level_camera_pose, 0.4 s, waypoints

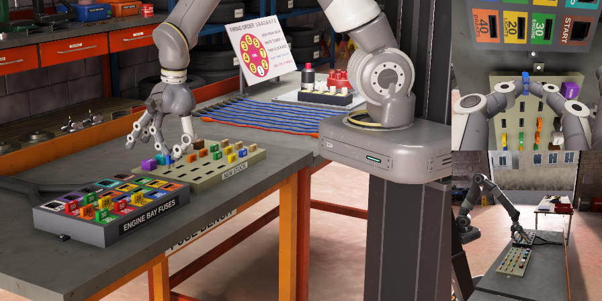R -141 486 1607, -8 100 5, -84 -10 54, 4, tips 0 -16 175, 30 104 172, 0 11 177, -30 105 171. Base. Camera 563, 0 29 96, 100 2 0
R465622652492600505416490554004t500500500i500500500m500500500r500500500 B500500500

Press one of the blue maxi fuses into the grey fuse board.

R452621631493600504416492554000t500510496i500495503m500485493r500492505
